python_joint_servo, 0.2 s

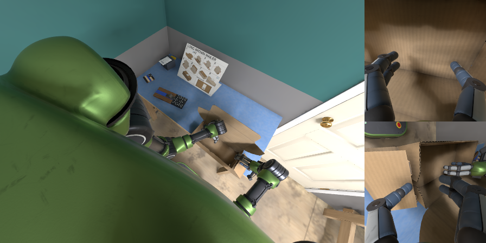R joints 8 -11 108 2 -95 -96, 403 -172 956, 7 67 -74, 0 74 67, 52, tips 0 -34 141, 12 35 142, -12 35 144. L joints -26 2 85 -27 -97 -67, 445 73 881, 3 -20 -98, 4 98 -20, 105, tips 0 62 146, 12 -61 146, -12 -60 147. Torso joints 794. Base. Camera 76 36 1779, 34 28 -90, 64 -77 0
right.servo_j([0.145, -0.185, 1.891, 0.038, -1.657, -1.671])
right.gripper.move(0.052)
right.move_thumb(0.000, -0.034, 0.141)
right.move_index(0.012, 0.035, 0.142)
right.move_middle(-0.012, 0.035, 0.144)
left.servo_j([-0.447, 0.043, 1.492, -0.472, -1.699, -1.171])
left.gripper.move(0.105)
left.move_thumb(0.000, 0.062, 0.146)
left.move_index(0.012, -0.061, 0.146)
left.move_middle(-0.012, -0.060, 0.147)
torso.move(0.794)
base.move(0.000, 0.000, 0.000)

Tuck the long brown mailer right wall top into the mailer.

right.servo_j([-0.039, -0.200, 1.928, -0.120, -1.651, -1.512])
right.gripper.move(0.068)
right.move_thumb(0.000, -0.045, 0.140)
right.move_index(0.012, 0.041, 0.141)
right.move_middle(-0.012, 0.040, 0.142)
left.servo_j([-0.418, 0.030, 1.481, -0.430, -1.646, -1.187])
left.gripper.move(0.111)
left.move_thumb(0.000, 0.067, 0.145)
torso.move(0.793)
